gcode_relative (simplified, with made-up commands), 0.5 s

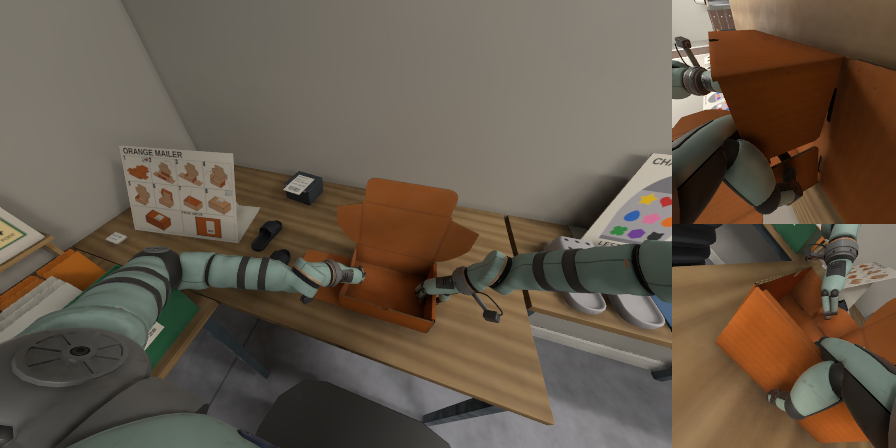R 447 -101 834, 0 0 -100, -2 100 0, 3, tips 13 32 103, 18 47 104, 4 48 104. L 468 117 861, 77 13 -62, -11 99 8, 3, tips 13 -26 91, 16 -44 92, 6 -39 51. Base. Camera 109 29 1424, 65 25 -71, 33 -94 -3

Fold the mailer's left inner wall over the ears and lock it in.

T1 G91 G1 X0.0 Y0.0 Z0.0 A0.0 B0.0 C0.0 S0.3
T2 G91 G1 X-30.8 Y18.2 Z49.9 A-5.1 B18.3 C0.3 S20.7
T2 M100 (thumb) 0.2 6.4 0.0
T2 M100 (index) -1.6 -12.6 -0.7
T2 M100 (middle) -0.1 1.8 8.7
